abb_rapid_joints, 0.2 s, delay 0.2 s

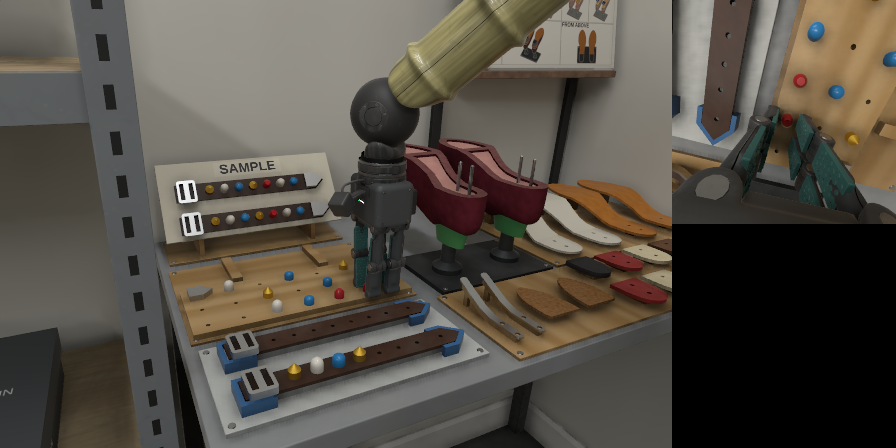R joints 126 14 28 92 -42 -48 130, 809 -116 18, 0 0 -100, 100 -4 0, 23. Torso joints 525. Camera 291 218 325, 83 -43 -35, -45 -89 2
MoveAbsJ [125.9,13.6,27.5,91.9,-42.1,-47.7,130.3], vmax, fine, tool0;
g_MoveTo 23.5;
Set_torso [525.3];

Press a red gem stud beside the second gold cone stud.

MoveAbsJ [125.8,13.6,27.5,91.9,-42.2,-47.7,130.3], vmax, fine, tool0;
g_MoveTo 0.4;
